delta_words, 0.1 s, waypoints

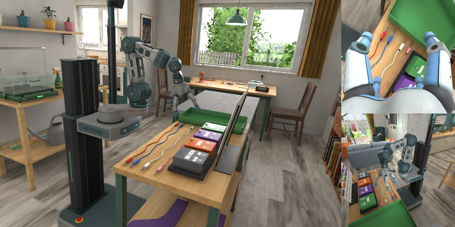R 101 354 1275, 27 93 25, 81 -8 -59, 160, tips 0 -91 158, 92 0 158, 0 92 158, -92 0 158. Base. Camera 517, 2 31 95, 100 -6 0

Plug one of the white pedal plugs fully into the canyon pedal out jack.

R right 20 down 10 away 20 tipaway 3 cw 3 tipleft 1 close 17t500510500i490500500m500490500r511500500 B500500499
